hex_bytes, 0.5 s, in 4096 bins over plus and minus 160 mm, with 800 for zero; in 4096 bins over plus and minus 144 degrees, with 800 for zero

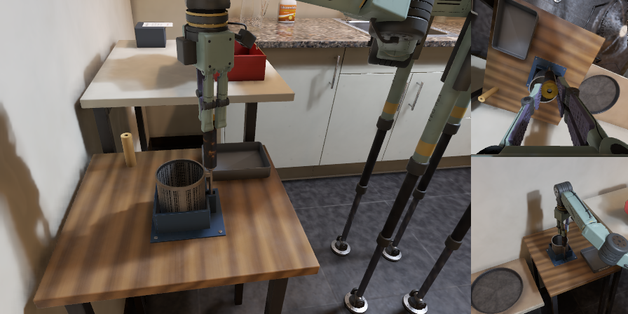R -39 243 500, 0 100 0, 50 0 -87, 27. Base. Camera 479, 2 55 83, 100 -3 0

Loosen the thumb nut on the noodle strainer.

8017FF80780380248BFFF800800800
